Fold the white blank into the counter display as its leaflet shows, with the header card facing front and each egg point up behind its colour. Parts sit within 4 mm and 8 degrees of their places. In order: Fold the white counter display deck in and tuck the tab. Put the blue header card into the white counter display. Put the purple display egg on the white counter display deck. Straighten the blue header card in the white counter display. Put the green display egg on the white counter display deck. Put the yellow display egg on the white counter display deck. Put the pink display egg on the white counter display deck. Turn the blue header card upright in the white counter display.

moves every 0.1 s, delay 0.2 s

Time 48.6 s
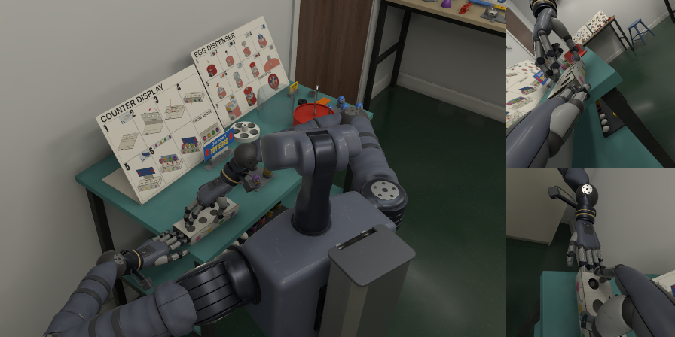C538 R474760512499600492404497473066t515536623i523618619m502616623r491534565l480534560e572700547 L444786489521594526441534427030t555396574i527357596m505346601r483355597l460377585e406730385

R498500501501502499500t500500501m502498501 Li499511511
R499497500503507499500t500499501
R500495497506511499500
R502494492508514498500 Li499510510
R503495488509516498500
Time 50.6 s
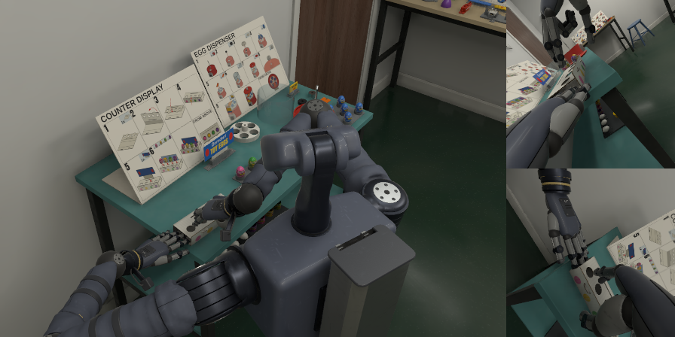C538 R480758500511596526408500540065t515535624i523618619m504614624r491534565l480534560e545690541 L444786489521594526441534427030t555396574i527356597m504346601r482355597l460377585e406730385

R499514501 Li499509509
R499510500 Lr500510510
R501506499 Lr500511511
R503503498 Li499510509
R503501497i501500500 Lr500510510
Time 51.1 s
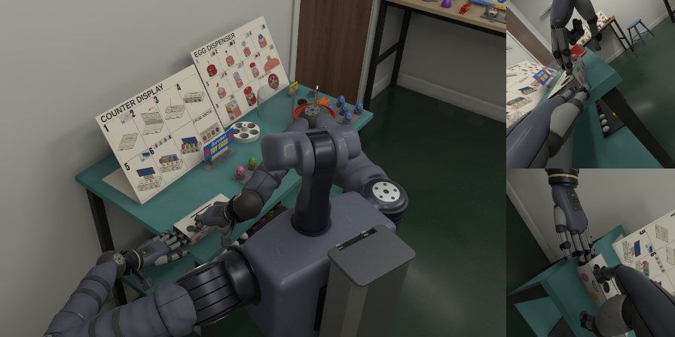C538 R480763499511596525408500540065t515535624i523618619m504614624r491534565l480534560e544694541 L444786489521594526441534427030t555396574i527356597m504346601r482355597l460377585e406730385

R504501496i501499501
R504501496m500499500
R504501496m500498500 Li499511510
R502501497m500497500
R502502497 Li499510510r500509510
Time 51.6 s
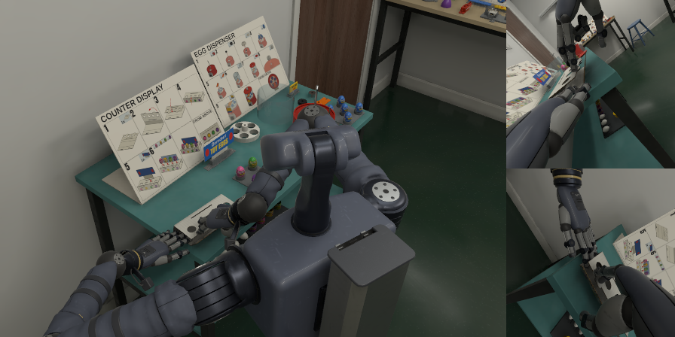C538 R483763497511596525408500540065t515536624i524618618m504613624r491534565l480534560e544694541 L444786489521594526441534427030t555396574i527357597m504346601r482355597l460377585e406730385

R502501497m500498501
R502501498
R501501499 Li499511511r500508509
R500497500m500502500 Lm500527522r500509509
R498487501
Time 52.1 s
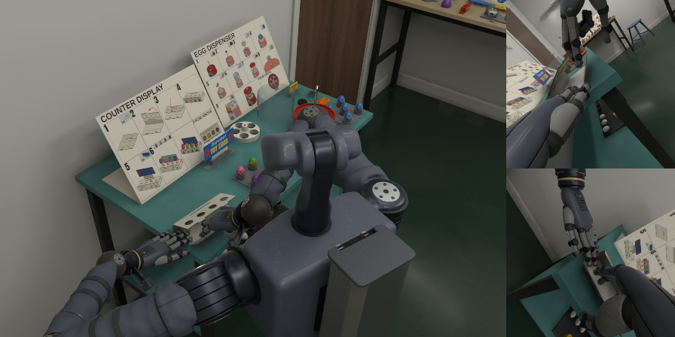C538 R485763495511596525408500540064t515535624i524618618m504611625r491534565l480534560e543695540 L444786489521594527441534427030t555396574i527357597m504346601r482355598l460377585e406730385

R497476503e503481498
R495467504e506475499 Li499510511r500508508
R494463505e508475499
R494464506e509478499
R494471506e508482499 Li499510510m500528523r500509509
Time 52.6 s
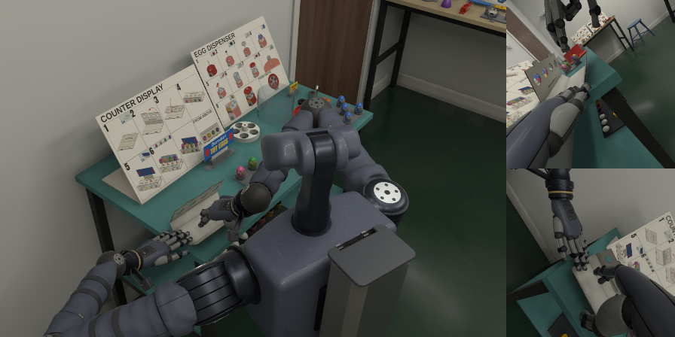C538 R485751495511596525408500539065t515535624i524618618m504613625r491534565l480534560e545688540 L444786489521594526441534427030t555396574i527356597m504346601r482355597l460377585e406730385

R496485504
R497496503 Li499511511
Li499510509r500510509
hold
hold
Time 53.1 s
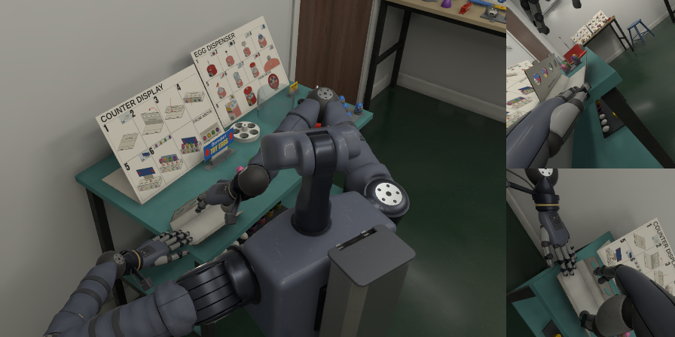C538 R484740496511596525408501540065t515535624i524618618m504613625r491534565l480534560e548680540 L444786489521594526441534427030t555396574i527356597m504346601r482355597l460377585e406730385

R486494509492500500500 Li499511510m500529522
R473487518484499500500 Lr500510510
R464492527481498500500 Li499511511r500511510
R460503531481498501500 Lm500529522
R466511527482498501500
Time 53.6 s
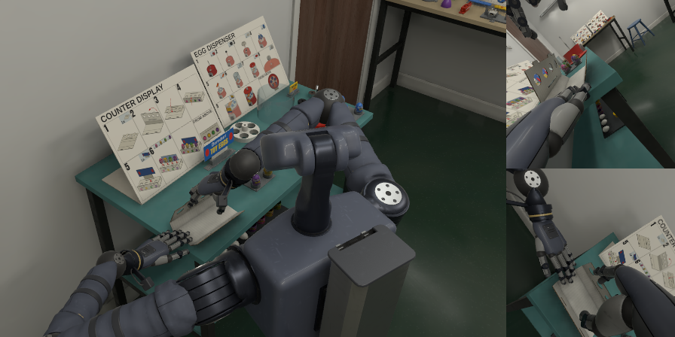C538 R476737500511599511408506538065t515535624i524618618m504613625r491534565l480534560e552682542 L444786489521594526441534427030t555396574i527357597m504346601r482356598l460377585e406730386

R477513520483498501500 Lr500511510
R488509512489499501500 Li499510510
R495504505 Lm500528522r500511511
L496521493
hold
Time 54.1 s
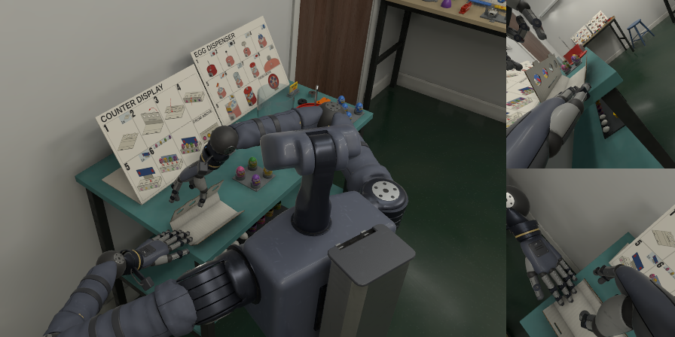C538 R464741509510598484407515532065t515535624i524618618m504613625r491534565l480534560e555694544 L444786489521594527441534427029t555396574i527357597m504347602r482356598l460377585e406730385

R498504501 Lm500527522r500509509
R499513501e500502500
R499522500 Li499509509r500509509
R500520499 Lr500509509
R501514499 Lr500509509
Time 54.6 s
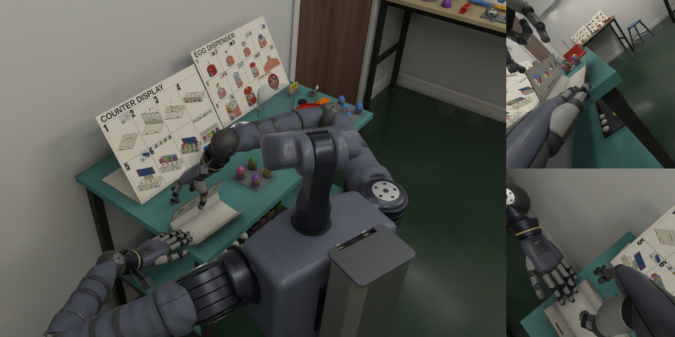C538 R465745509510598485407515532065t515535624i524618618m504613625r491534565l480534560e555696545 L444786489521594526441534427030t555396574i527357597m505346601r482355598l460377585e406730385

R503509498500501502500
R506508495499501504500 Lm499528522
R511513491499500508500
R515519488499500510500
R515523487502500509500 Lm499529522r500509509
